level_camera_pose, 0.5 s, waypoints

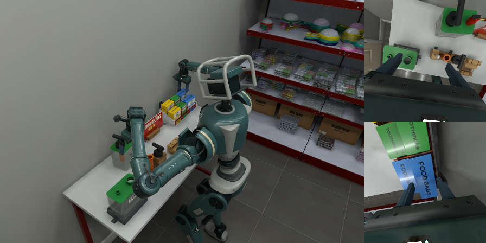R 33 1010 1737, 0 100 0, -84 0 55, 56. L -222 848 932, -21 97 14, 55 0 84, 110. Base. Camera 1170, 2 60 80, 100 -3 0
R508752684500600500416500555056 L445712483479597514555500584110 B500500500

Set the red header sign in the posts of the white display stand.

R485747639500600499417500556056
